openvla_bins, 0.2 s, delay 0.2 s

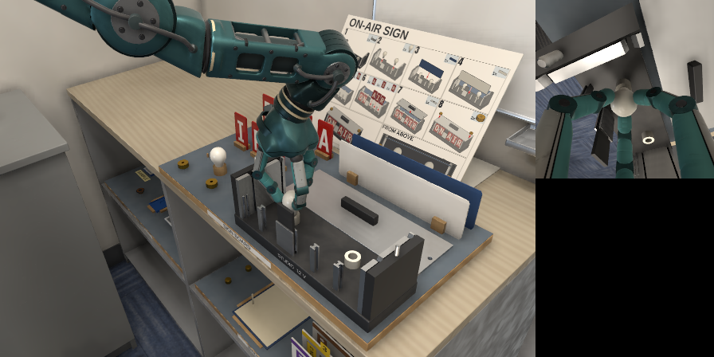R 42 29 754, 10 86 50, 97 4 -26, 27, tips 0 -23 152, 18 10 151, -19 11 152. Base. Camera 555, -6 -82 -57

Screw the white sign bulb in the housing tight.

128 129 127 133 196 174 19 128 128 128 128 128 128 128 128 128 128 128 128
